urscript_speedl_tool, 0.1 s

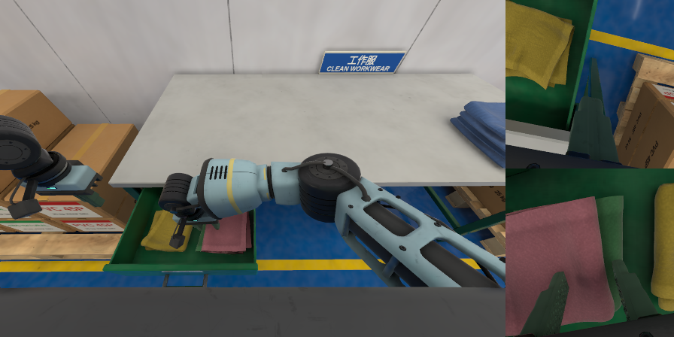R -142 546 193, 11 99 0, -99 11 -1, 46. L -401 401 205, 1 100 0, -100 1 -1, 0. Base. Head 0 52. Camera 1265, 0 79 62, 100 0 0

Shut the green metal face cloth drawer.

speedl(in_tool([0.000, 0.010, 0.001, -0.06, 0.00, 0.00]), a=5) # right
rq_move(149) # right
speedl(in_tool([0.000, 0.000, 0.000, 0.00, 0.00, 0.00]), a=5) # left
rq_move(255) # left
set_base([0.000, 0.000, 0.00])
set_head([0.00, 0.00])
